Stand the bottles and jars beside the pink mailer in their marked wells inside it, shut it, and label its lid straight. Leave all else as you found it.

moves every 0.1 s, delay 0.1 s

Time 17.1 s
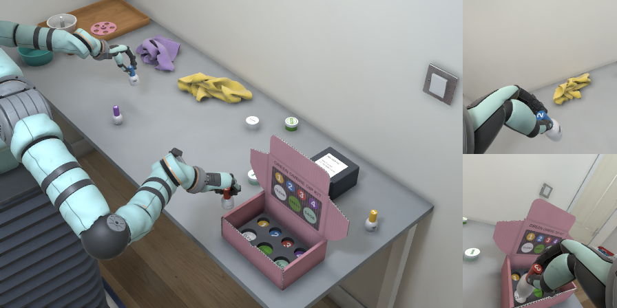C542 R496784529521590537598479497012t513525604i517550605m504549605e438732445 L418788673541591497454517413011t513473604i518450605m504449605e316743656

B506468504
B508460504
B509452505
B510445506
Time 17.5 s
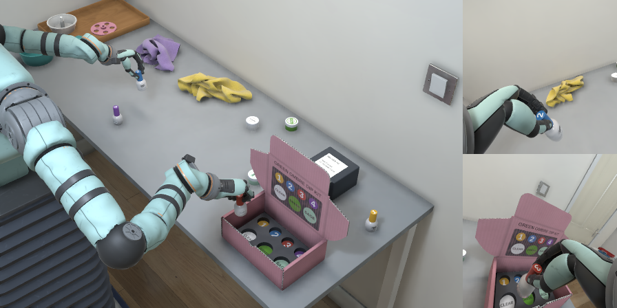C542 R506784521520590538598479498012t513525604i517550605m504549605e450732437 L427788664541591497455517412011t513473604i518450605m504449605e325743647

Lt501485495m500509496 B511440507
B512437507
B512435507
B512433507
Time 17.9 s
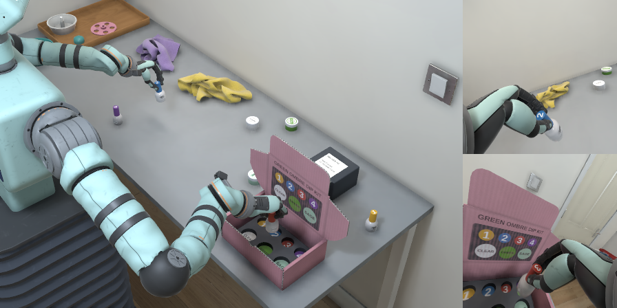C542 R526785507520590538598479500012t513525604i517550605m504549605e471732422 L444788648541591498457517411011t513473604i517450605m504449605e342743629

B512434507
B512436507
B511440507
B510445506
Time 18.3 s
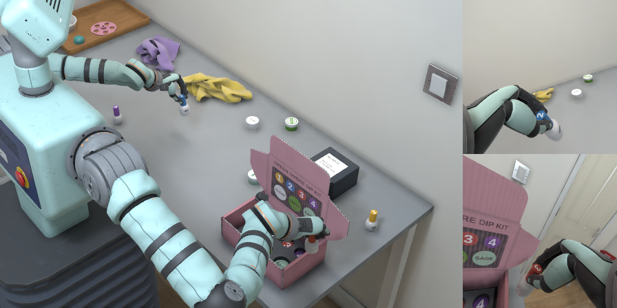C542 R550785491519590539598479502012t513525604i517550605m504549605e496732405 L464788630540591499459517411011t513473604i517450605m503449605e362743609

B509452505
B508460505
R497497502 B506468504
B504477502
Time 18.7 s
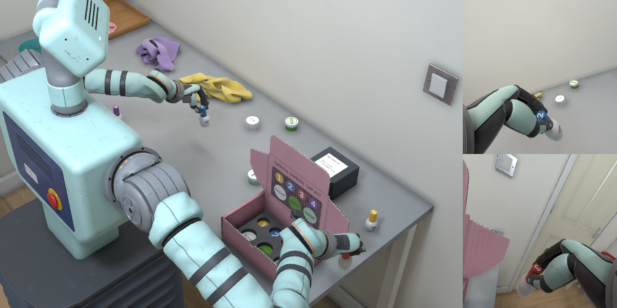C542 R567785480518590539598479504012t513525604i517550605m504549605e514732393 L479788618540592500460517410011t513473604i517450605m503449605e377743595

B502487501
hold
hold
hold
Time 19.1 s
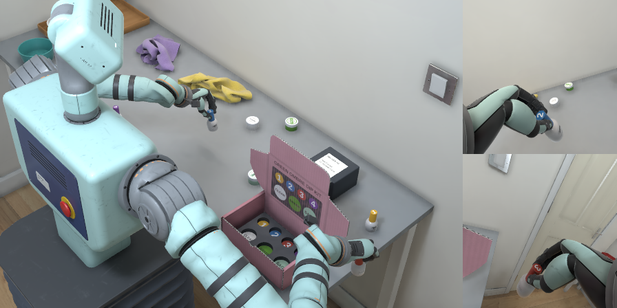C542 R572785476518590539598479505012t513525604i517550605m504549605e520732389 L484788614540592500461517410011t513473604i517450605m503449605e382743591

hold
hold
hold
hold
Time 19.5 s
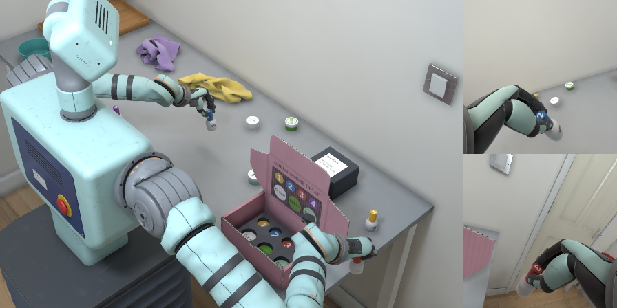C542 R571785477518590539598479505012t513525604i517550605m504549605e520732389 L483788614541591500461517410011t513473604i517450605m503449605e382743591

hold
hold
L504497485
L510496468
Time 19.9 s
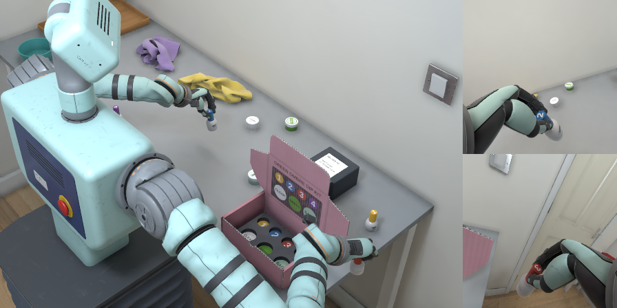C542 R572785477518590539598479504012t513525604i517550605m504549605e520732389 L483788614541591500461517410011t513473604i517450605m503449605e382743591

L513495458500501500500
L515494454501503500500e515516489
L515494452501504499500e517516488
L514495452500503499500e518517485
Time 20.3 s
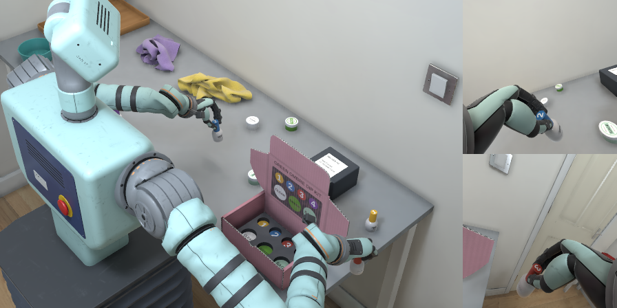C542 R572785477518590539598479504012t513525604i517550605m504549605e520732389 L489787598540591500459518411011t513473604i517450605m503449605e387750586

L513496453500503500500
L512496452500504500500
L512496451500503499500t500485495i500507498
L512497451500503499500e521516477
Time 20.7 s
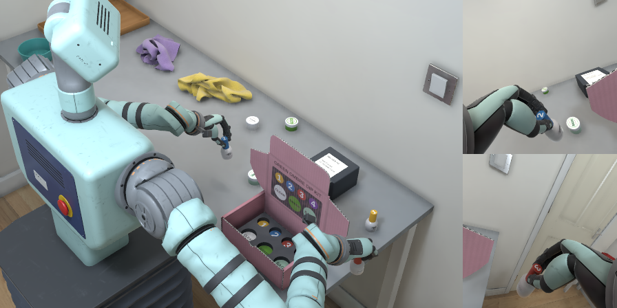C542 R572785477518590539598479504012t513525604i517550605m504549605e520732389 L495785577541591498454518413011t513473604i517450605m503449605e395758578

Rt502516495i500488495 L513499452501504500500e523513478
L515501454500504500500e524512476
L520504456500503499500e527509475
L524506459500503499500e530506476
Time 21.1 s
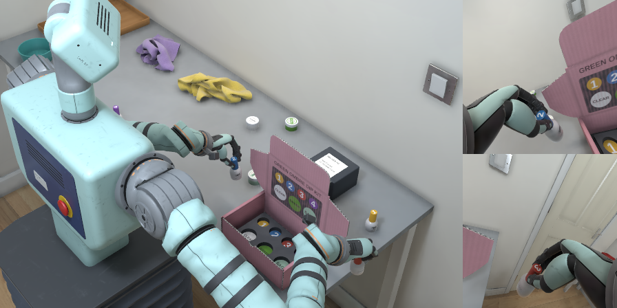C542 R572785476518590539598479504011t513525604i518550605m504549605e520732389 L502786555541591496450519415011t513473604i518450605m503449605e405765567

L527507462500503499500e532502477
L529509464500504500500e533499478
L530509468500504500500e532495480
L528509473500503499500e529494482
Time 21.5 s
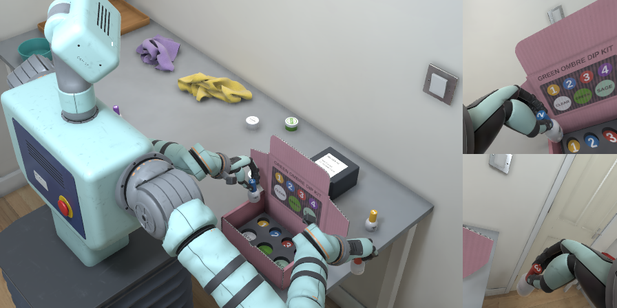C542 R572785477518590539598479504011t513525604i518550605m504549605e520732389 L514790538541591495447520418011t513473604i518450605m503449605e419766557

L520508481500502499500e521494487
L513505488e514495492
L507502494
L502501498
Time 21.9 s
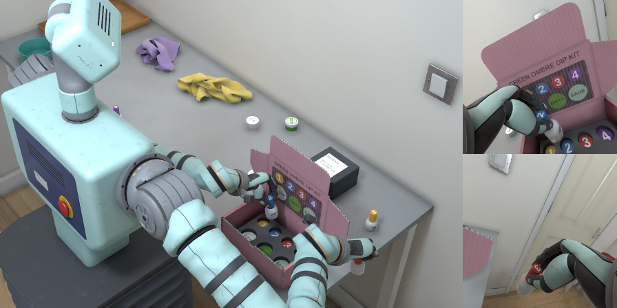C542 R572785476518590539598479504011t513525604i518550605m504549605e520732389 L525794529542591495444521420011t513473604i518450605m503449605e429764551

hold
L499498501500501500500
L499498501
hold
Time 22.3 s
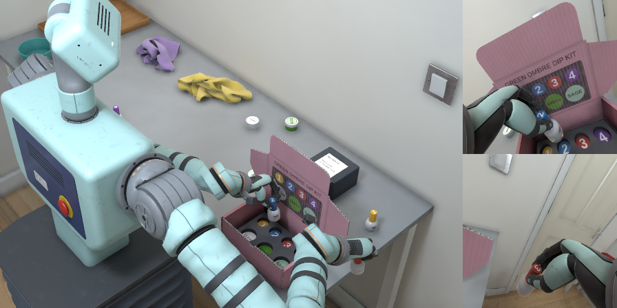C542 R572785477518590539598479504011t513525604i518550605m504549605e520732389 L526794528542591494444521420011t513473604i518450605m503449605e430763550

hold
hold
Rt503517495i499489496m499496499 L498499501
L497499501
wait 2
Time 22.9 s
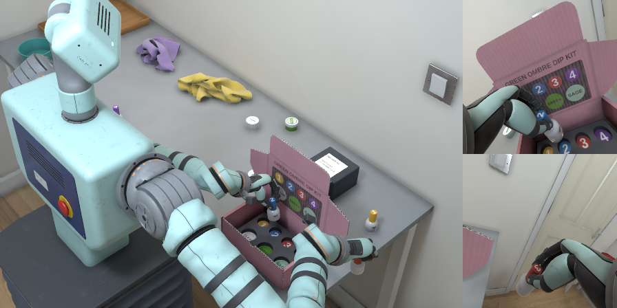C542 R572785477518590539598479504011t513525604i519550605m503548605e520732389 L525794528541591494444521420011t513473604i518450605m503449605e429763551

L499498500
hold
L501503502500499502500
L505511504500498506500
L507517504500498507500
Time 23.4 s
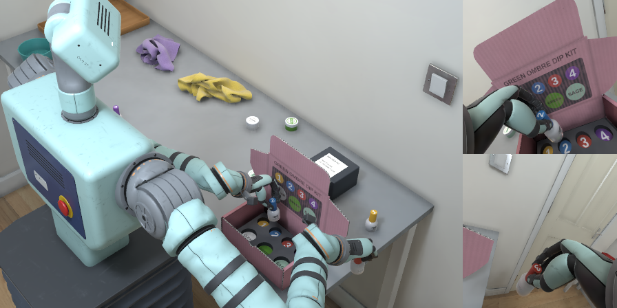C542 R572785477518590539598479504011t513525605i519550605m503548605e520732389 L526796529539592494444519420011t513473604i518450605m503449605e430763550

L505520503500499505500
L501519502500499503500e507496499
L499515501e506495502
L499510501e505496503
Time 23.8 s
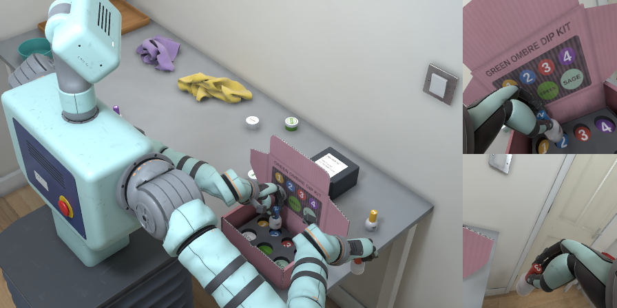C542 R572785476518590539598479504011t513525605i519550605m503548605e520732389 L528805530533594495444515418011t513473604i518450605m503449605e434761548

L498505500e504496503
Le503497503
hold
hold
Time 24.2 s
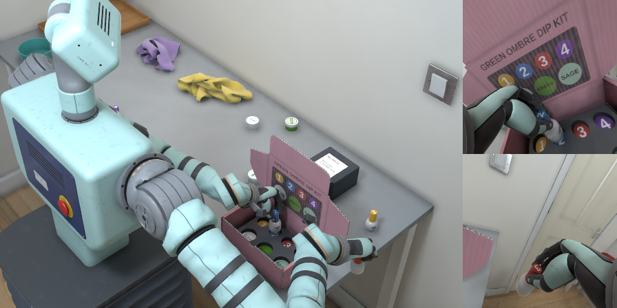C542 R572785477518590539598479504011t513525605i519550605m503548605e520732389 L528808530533594495444515418011t513473604i518450605m503449605e435760549

hold
L500501501500501501500
L502503502
L501504501
L499504500
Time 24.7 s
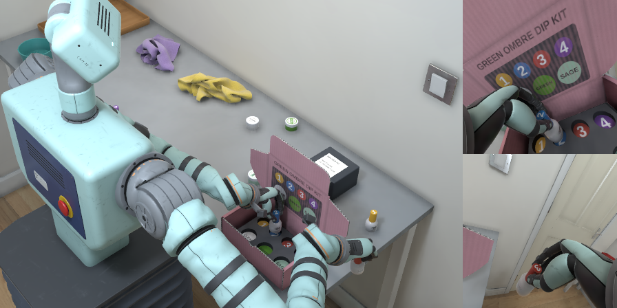C542 R572785477518590539598479504011t513525605i519550605m503548605e520732389 L529809530532595495444515419011t513473604i518450605m503449605e436759549

L499504500
L499505500e504496501
L499506500e506494503
L499506500e505495502
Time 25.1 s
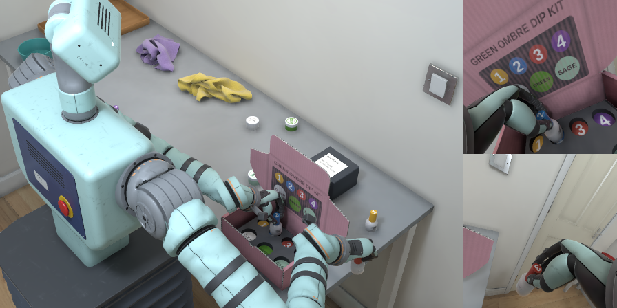C542 R572785477518590539598479504011t513525605i519550605m503548605e520732389 L529812530532595495444515419011t513473604i518450605m503449605e437759549

L498506500e504496501
L499503500t499485495m500509495e504496502
L499501500e504496502
L498500500e504496502
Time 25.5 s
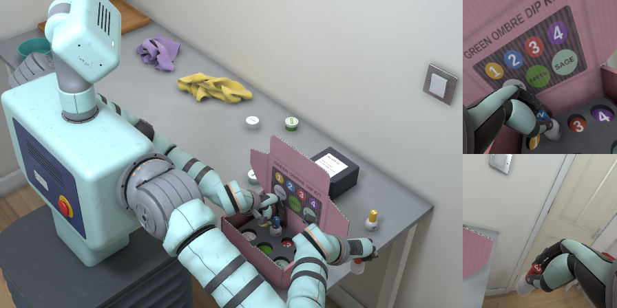C542 R572785477518590539598479505011t513525605i519550605m503548605e520732389 L529815530532595495443515419011t513473604i518450605m503449605e439757550

hold
hold
hold
Lt499492498i500504499m501504498
Lt500501500i500501500m500501500
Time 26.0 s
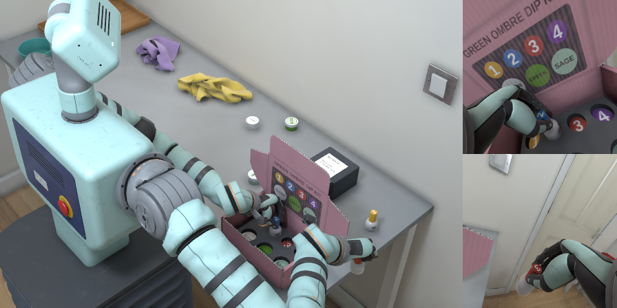C542 R572785477518590539598479504011t513525605i519550605m503548605e520732389 L529815530532595495443515419011t513473604i518450605m502450604e440756551

Li500499500m500499500
Lt500501500i500498500m500499500
Lt500502500i500497500m500498500
Lt500503500i500497500m500497500
Lt500504500i500497500m500496500
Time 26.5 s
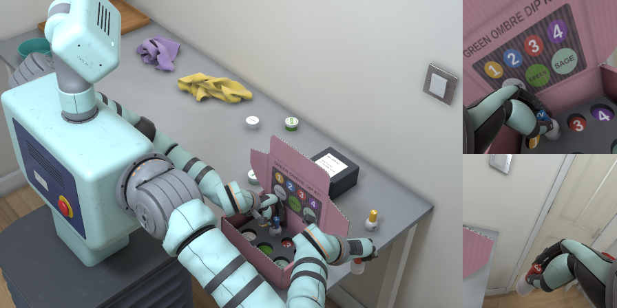C542 R572785477518590539598479504011t513525605i519550605m503548605e520732389 L529815530532595495443515419015t513476605i518448605m502448605e440756551

Lt500502500i500497500m500497500
hold
Li499498500m501499500
R492499506 L499493500
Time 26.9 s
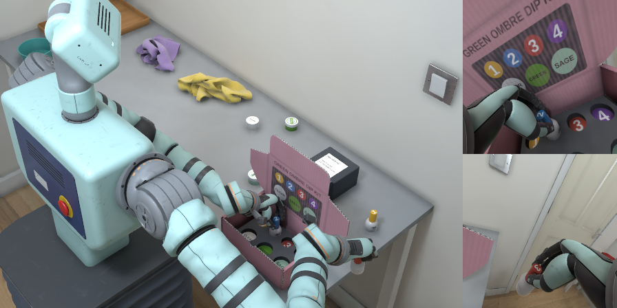C542 R572785477518590539598479504011t513525605i519550605m503548605e520732389 L529815530532595495443515419022t513479605i518444605m502444605e440756551

R480500517 L499483501
R470501526 L494477504
R464501532e494532520 L484476509
R461500535e493533525 L474477515499501500500e479504526
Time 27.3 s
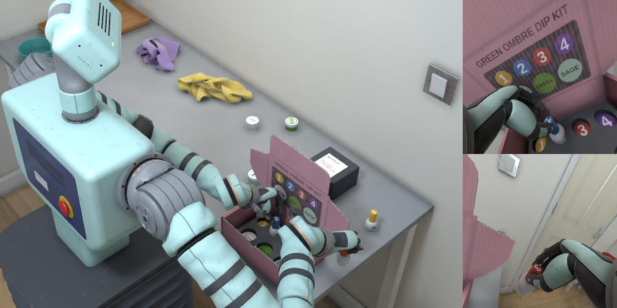C542 R563786485518590539598479504011t513525604i519550605m503548605e518739393 L527808531532595495443514419023t513479605i517443605m503444605e438756553

R461499535e490534529 L465481520498502500500e470503533
R463502535t501516495i498488496e488534532 L461484524498503501500e465501535
R465507537e486533536 L459487526497505501500t499499500e462496537
R470515537e486529537 L460490529496506501500e460490539
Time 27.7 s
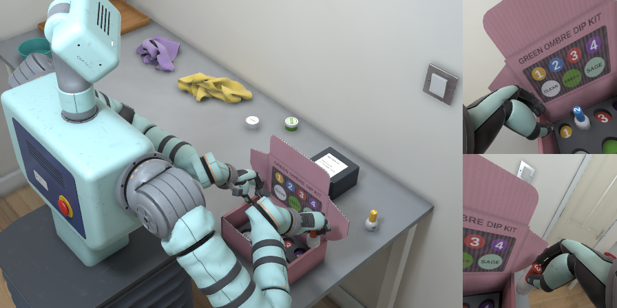C542 R547787500518590539598479504011t513525604i518550605m503548605e514754405 L512800540531595491440512421022t513479605i517443605m503444605e426758567

R476523536e488523536 L461495531496506502500e460484538
R482528533500499501500e491517533 L467501535496506502500e463480535
R488530529e494512529 L477508540496506501500e469476531
R493527522e496507523 L490513543496506501500e482474526
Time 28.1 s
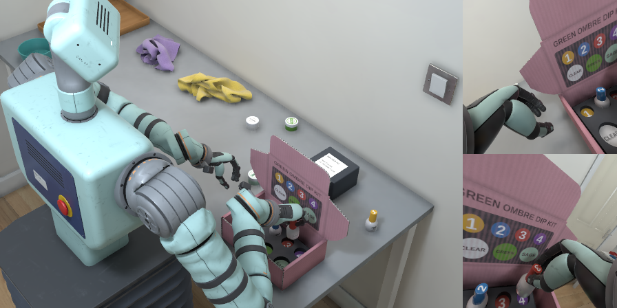C542 R537798516517591539598479505011t512525604i517550606m503548605e508765421 L497800555528594483433506426022t512478605i517443605m503444605e408752583

R497520514500500500500e498504516 L505514544496507502500
R499512507e500502509 L516512544496506502500
R500506502 L522509542497505501500
R500502499 L524505539498503500500
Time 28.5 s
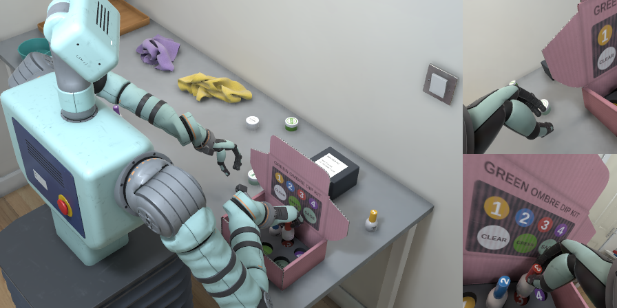C542 R536807522517591538598479505011t512525604i517550606m503548605e507767429 L501806574524594475426501432022t512478605i517443605m503444605e406741592

L523504536499501500500
L519503529
L514502520
L508502511
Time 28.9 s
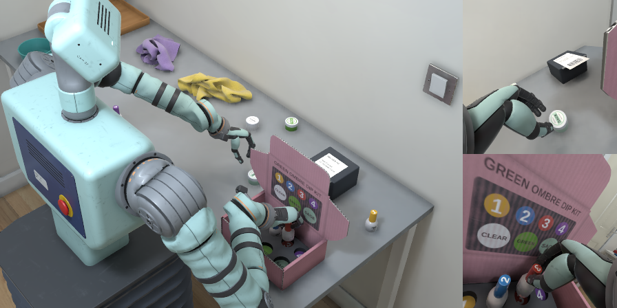C542 R536807522517591538598479505011t512525604i517550606m503548605e507767429 L510809588523593472425499434022t512478605i517443605m503444605e415735593

L504501505
L501500501
hold
hold
hold
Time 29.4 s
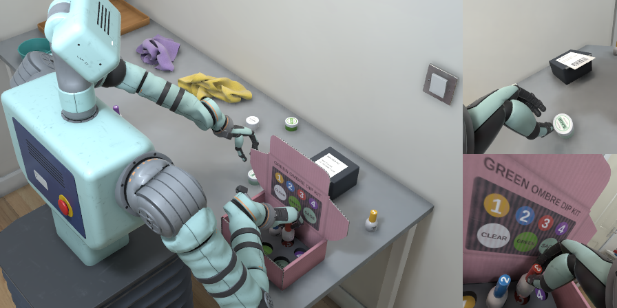C542 R536807522517591538598479505011t512525604i517550606m503548605e507767429 L512810590523593473425499434022t512478605i517443605m503444605e418735592

hold
L500499499
hold
hold
L499498499
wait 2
R501501499498501502500 L500502498t500506500i500495500m500495501
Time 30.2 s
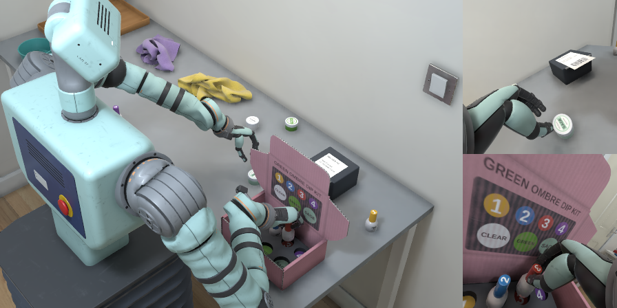C542 R536807522517591538598479505011t512525604i517550606m503548605e507767429 L512810590523593473425500434022t512478605i517443605m503444605e418735592

R502503498497501504500 L502506497t500511500i500489500m500489501
R501504498498500503500 L503507497t500516500i500484500m500484500
R501504499499500501500 L502507497
R500505499 L502507497e506503495
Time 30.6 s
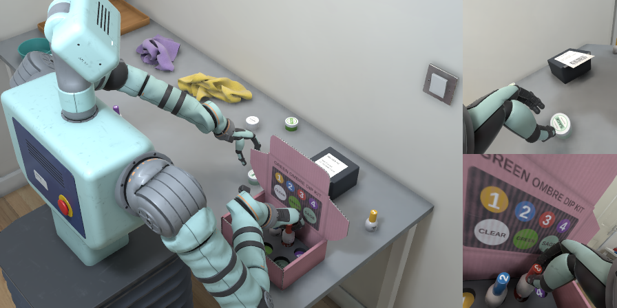C542 R537809521514592536598483505011t512525604i517550606m503548605e507767429 L513812589523593472425499434040t512487605i517434606m503434606e420737591

R499506499 L502506496e507503495
R499507499 L502507497e506505494
R499506500 L502508497e505506493
R499505500 L502508496e506506492
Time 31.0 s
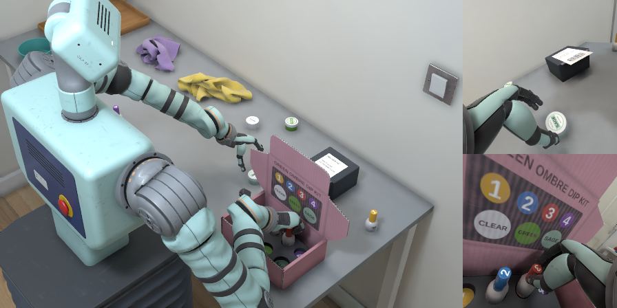C542 R537813521514593535599483505011t512525604i517550606m503548605e507768430 L514816588523593473425499434055t512494605i518427606m503427605e422739588

R500504499 L502509496501500499500e506506492
R500502499 L503510496e507507491
Rt501516495i500487495 L503511496
L502509496
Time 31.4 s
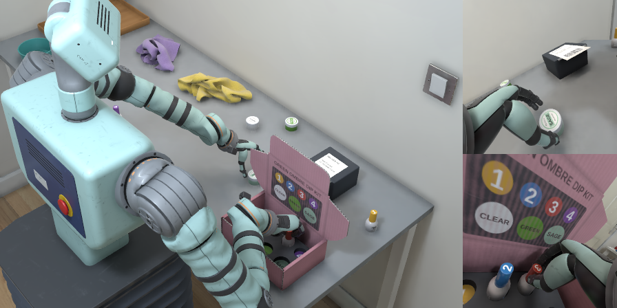C542 R537815521514593535599483505011t512525604i517551606m503548605e507768430 L516821587524593473425500434055t512494605i518427606m503427605e424741585

L501507497500500500500
R499499500
L500501499
hold
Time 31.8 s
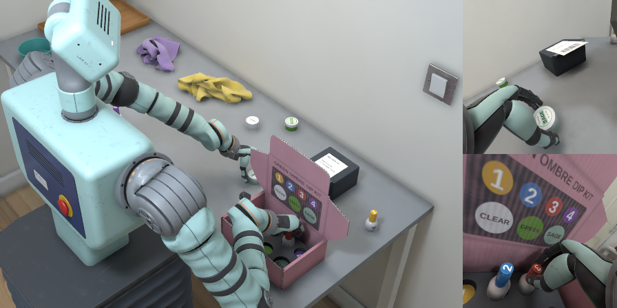C542 R537815521514593535599484505011t512525604i519550606m503548605e507768430 L517824586524593473425500434055t512494605i518427606m503427605e426744582

hold
hold
Rt501508498i499493498m501498499 Lt500495500i500504500m500505500
Rt501500500i500499500m500499500
Rt500499500i500501500m500501500 Li500504500m500505500
